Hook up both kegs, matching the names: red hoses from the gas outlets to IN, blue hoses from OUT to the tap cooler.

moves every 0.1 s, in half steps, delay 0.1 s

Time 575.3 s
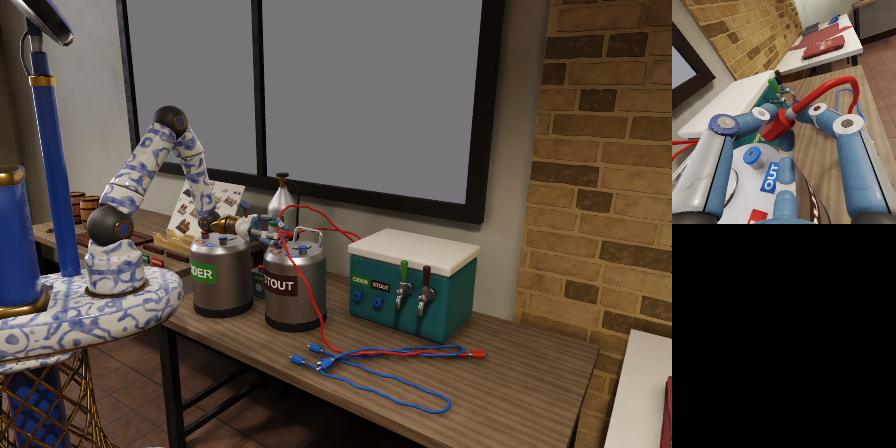C515 R463599594596508473478579443022t500484649i515512647m484513648e384517593

R506442497500502500500
R517412491504504499500
R530396488506508497500
R544390483507510497500
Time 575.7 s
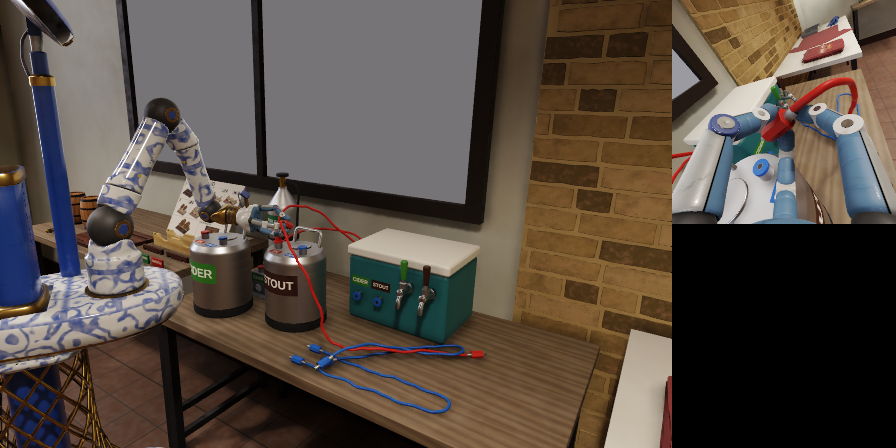C515 R464588593596508472477580444022t500484649i516512647m484513648e380510585

R550390482509510496500
R546390485512508498500
R539386490512506498500
R530382496514502499500
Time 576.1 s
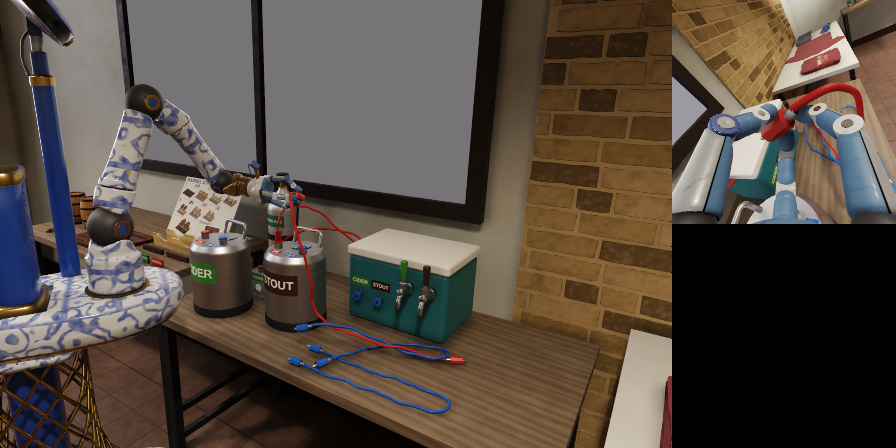C515 R474565589594509466475584452022t500484649i515512647m484513648e374502570

R523380502516500501500
R515378505517498503500
R511378506517496503500
R508378509517496503500
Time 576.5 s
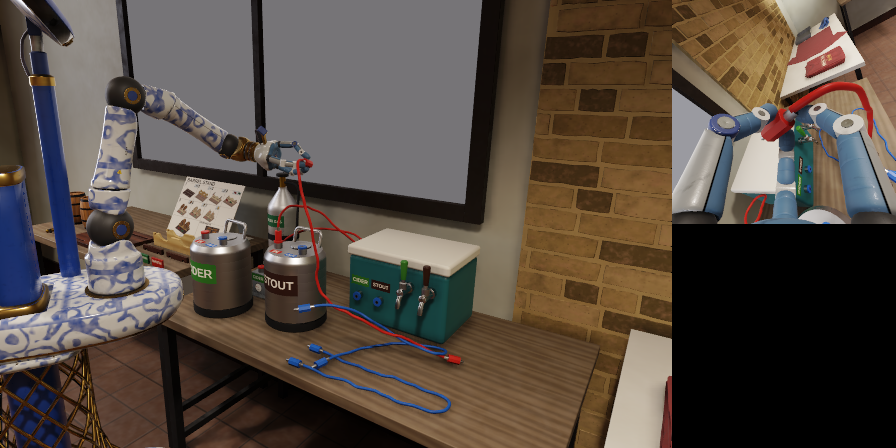C515 R479540589593514467473589463022t500484649i516512647m484513648e367498559

R506378509517496505500
R504386511517494505500
R502396510515494503500
R500416508511494502500
